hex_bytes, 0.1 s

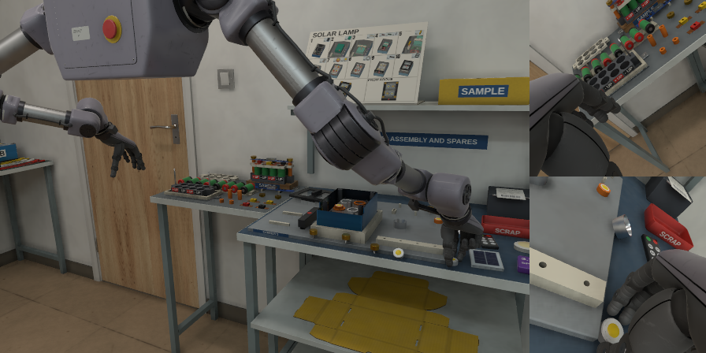R 446 436 902, 0 100 0, 68 0 73, 27, tips 15 26 125, 22 69 125, 5 68 126, -11 40 66, -27 38 59. L -460 273 1283, 0 100 0, -48 0 -88, 96, tips 15 12 123, 26 -105 124, 5 -106 125, -16 -106 122, -40 -102 103. Base. Camera 451, -1 23 97, 100 3 0

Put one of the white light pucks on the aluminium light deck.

800800800800800800CED8008148007F87EC8008007E9800800800800800800800800800800800800800000800800800800800800800800800800800800800800800800800800
